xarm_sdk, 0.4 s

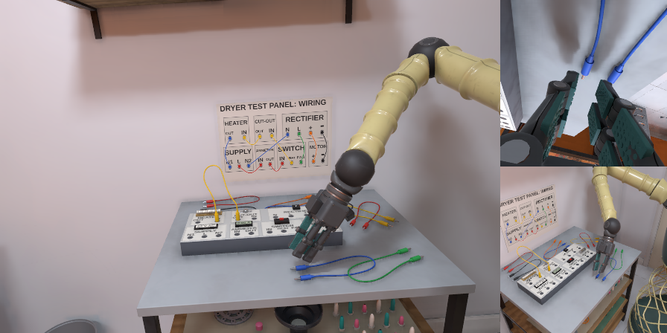R 575 23 62, 34 43 -84, -78 63 0, 24. Camera 176 597 499, 66 -68 -30, -73 -68 -6
arm.set_servo_cartesian([574.5, 22.6, 62.2, -179.9, 33.2, -128.7])
arm.set_gripper_position(184)

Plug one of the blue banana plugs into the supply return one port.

arm.set_servo_cartesian([577.4, 21.0, 31.8, -179.9, 33.2, -129.2])
